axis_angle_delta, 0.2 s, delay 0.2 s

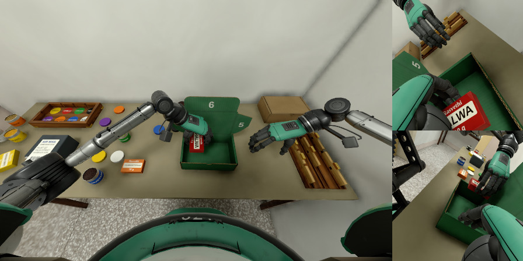R 341 -269 907, -14 15 -98, 5 99 14, 96, tips 15 -12 123, 21 106 124, 4 106 125, -12 107 122, -28 105 102. L 384 -5 901, 1 2 -100, -1 100 2, 51, tips 15 -11 125, 21 -77 126, 4 -78 126, -13 -79 122, -27 -73 110. Base. Head 0 49. Camera 108 0 1345, 60 0 -80, 0 -100 0

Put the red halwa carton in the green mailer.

right position: 0.0 0.0 0.0; thumb: 0.0 0.0 0.0; index: 0.0 0.0 0.0; middle: 0.0 -0.1 0.0; ring: 0.0 0.0 0.0; little: 0.0 0.0 0.0
left position: -0.1 -0.8 0.2; rotation: -0.16 0.03 -0.99 1.9; gripper: 3.7; thumb: 0.0 -1.2 -0.1; index: 0.0 0.6 -0.1; middle: 0.0 0.4 -0.1; ring: 0.0 0.2 0.0; little: 0.0 -0.1 0.0
base: 0.0 0.0 0.0
head: -0.2 0.0
